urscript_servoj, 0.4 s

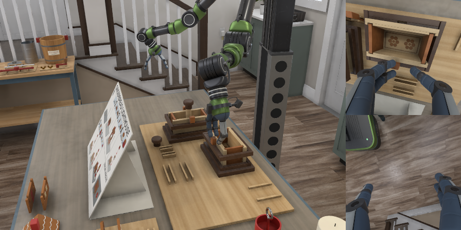R joints 18 38 40 -13 -115 -19, 568 -398 -15, 0 0 -100, 100 0 0, 126, tips 0 -75 146, 12 74 147, -12 74 147. L joints 66 43 54 -22 -72 -137, 328 838 127, 4 -11 -99, -28 95 -12, 29, tips 0 23 145, 12 -25 149, -12 -22 147. Torso joints 813. Base. Camera 481 1823 699, -1 -90 -44, -100 2 -4
servoj([0.3088, 0.6589, 0.6899, -0.2188, -2.0141, -0.3338]) # right
rq_move(0) # right
set_thumb([0.000, -0.075, 0.146]) # right
set_index([0.012, 0.074, 0.147]) # right
set_middle([-0.012, 0.074, 0.147]) # right
servoj([1.1498, 0.7591, 0.9490, -0.3776, -1.2652, -2.3984]) # left
rq_move(197) # left
set_thumb([0.000, 0.023, 0.145]) # left
set_index([0.012, -0.025, 0.149]) # left
set_middle([-0.012, -0.022, 0.147]) # left
set_torso([0.813])
set_base([0.000, 0.000, 0.0000])

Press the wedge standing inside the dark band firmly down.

servoj([0.3090, 0.6582, 0.6910, -0.2188, -2.0141, -0.3343]) # right
servoj([1.1482, 0.7547, 0.9728, -0.3777, -1.2833, -2.4036]) # left
rq_move(186) # left
set_thumb([0.000, 0.022, 0.145]) # left
set_index([0.012, -0.033, 0.150]) # left
set_middle([-0.012, -0.022, 0.146]) # left
set_base([0.000, 0.000, -0.0004])
